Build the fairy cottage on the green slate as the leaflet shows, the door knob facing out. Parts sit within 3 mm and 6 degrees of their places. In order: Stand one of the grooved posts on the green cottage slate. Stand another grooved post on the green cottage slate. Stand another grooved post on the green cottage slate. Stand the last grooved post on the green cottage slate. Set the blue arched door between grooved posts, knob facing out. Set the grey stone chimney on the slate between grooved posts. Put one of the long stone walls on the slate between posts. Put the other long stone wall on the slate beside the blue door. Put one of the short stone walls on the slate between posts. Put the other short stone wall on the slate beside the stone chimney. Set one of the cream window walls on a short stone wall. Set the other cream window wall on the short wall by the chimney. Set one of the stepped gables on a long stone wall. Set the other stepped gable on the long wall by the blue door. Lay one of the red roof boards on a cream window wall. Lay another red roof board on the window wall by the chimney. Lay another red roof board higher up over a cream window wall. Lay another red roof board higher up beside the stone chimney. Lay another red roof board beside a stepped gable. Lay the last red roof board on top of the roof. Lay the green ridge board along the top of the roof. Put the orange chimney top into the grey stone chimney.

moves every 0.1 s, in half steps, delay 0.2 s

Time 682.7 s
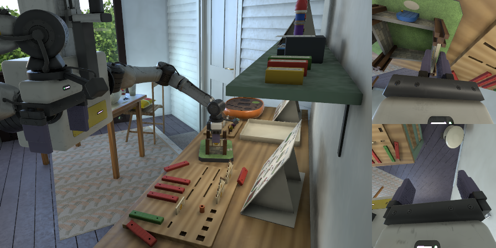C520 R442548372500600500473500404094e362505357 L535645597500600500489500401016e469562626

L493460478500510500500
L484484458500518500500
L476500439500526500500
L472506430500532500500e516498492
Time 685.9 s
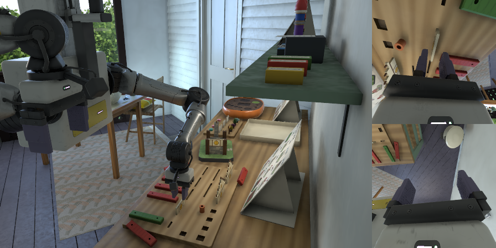C520 R442548372500600500473500404094e362505357 L491655482500600500407500536028e508583558

hold
hold
L500500500
hold
hold
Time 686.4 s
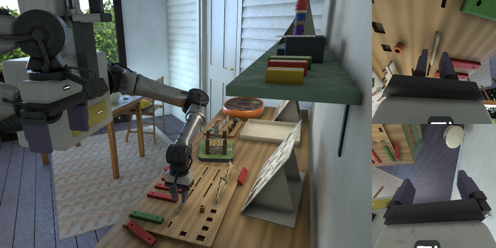C520 R442548372500600500473500404094e362505357 L490656482500600500407500536028e508584557

L501508502
L501518504
L499524503
L501526502
L500520500
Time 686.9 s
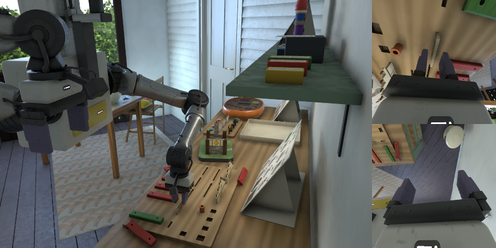C520 R442548372500600500473500404094e362505357 L490659482500600500407500536028e507586558

L500510500
hold
hold
L500500500500500500472
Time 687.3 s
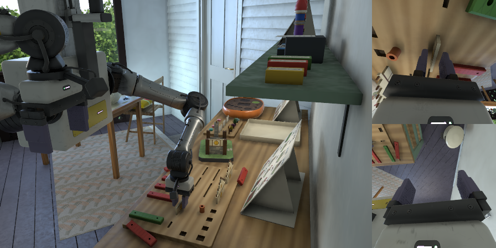C520 R442548372500600500473500404094e362505357 L491662482500600500407500536028e507587557

hold
hold
hold
hold
hold
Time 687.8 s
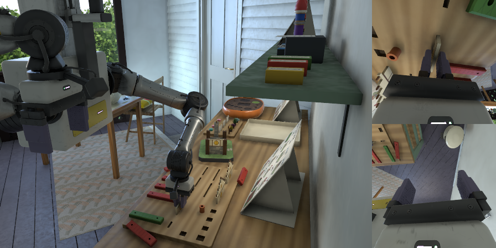C520 R442548372500600500473500404094e362505357 L491662482500600500407500536006e507587557

hold
hold
L500490500
L500476500
L500460500
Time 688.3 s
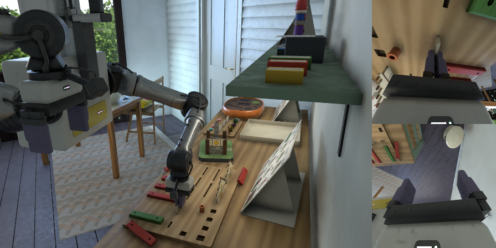C520 R442548372500600500473500404094e362505357 L491662482500600500407500536005e507587557

L501450504
L506452520500494500500
L512462540500486500500e503470544
L521474563500476500500
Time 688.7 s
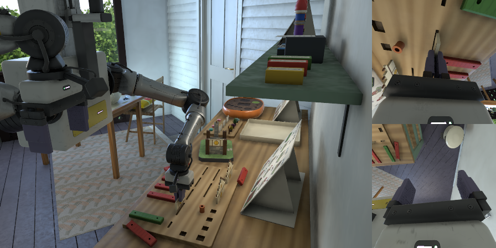C520 R442548372500600500473500404094e362505357 L491652483500600500406500535005e508582561

L529482582500470500500
L531484595500466500500
L531484600500464500500
L534484600500462500500
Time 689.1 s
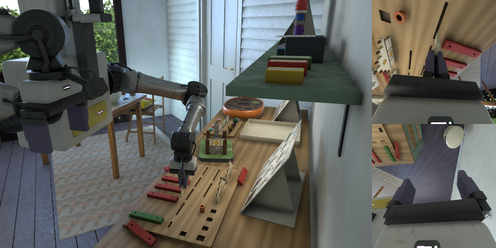C520 R442548372500600500473500404094e362506357 L497646501500600500401500513005e505576579

L534484600500462500500e456468595
L534484600501464502500e453466587
L534484600500464500500e447470582
L532486601500464500500
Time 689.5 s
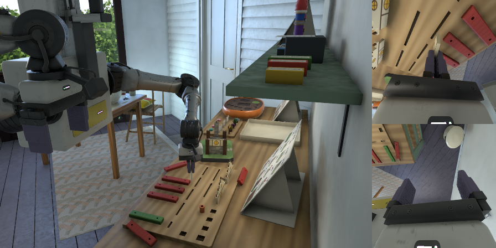C520 R442548372500600500473500404094e362505357 L503643520500600500401500488005e495570600

L532484601500464500500
L534484600500464500500
L534484600502464499500
L534484600502462499500
